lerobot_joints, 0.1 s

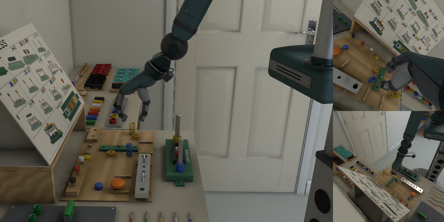R joints -70 50 105 -11 2, 243 552 127, -2 0 -100, 36 93 -1, 35, tips 15 21 125, 24 71 125, 7 72 125. Torso joints 770. Base. Camera -768 759 558, 89 -27 -37, -28 -96 3
{"j1.pos": -70.1, "j2.pos": 49.5, "j3.pos": 105.1, "j4.pos": -11.3, "j5.pos": 1.5, "grip.pos": 37, "thumb_x.pos": 15.4, "thumb_y.pos": 21.5, "thumb_z.pos": 124.5, "index_x.pos": 23.9, "index_y.pos": 71.4, "index_z.pos": 125.2, "middle_x.pos": 6.7, "middle_y.pos": 72.2, "middle_z.pos": 125.1, "t1.pos": 770.5, "forward.pos": 0.0, "left.pos": 0.0, "turn_left.pos": 0.0}

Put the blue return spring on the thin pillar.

{"j1.pos": -70.8, "j2.pos": 56.7, "j3.pos": 100.5, "j4.pos": -14.2, "j5.pos": -0.1, "grip.pos": 37, "thumb_x.pos": 15.5, "thumb_y.pos": 21.4, "thumb_z.pos": 124.7, "index_x.pos": 24.0, "index_y.pos": 71.1, "index_z.pos": 125.3, "middle_x.pos": 6.6, "middle_y.pos": 72.5, "middle_z.pos": 125.1, "t1.pos": 770.5, "forward.pos": -0.1, "left.pos": 0.0, "turn_left.pos": 0.0}
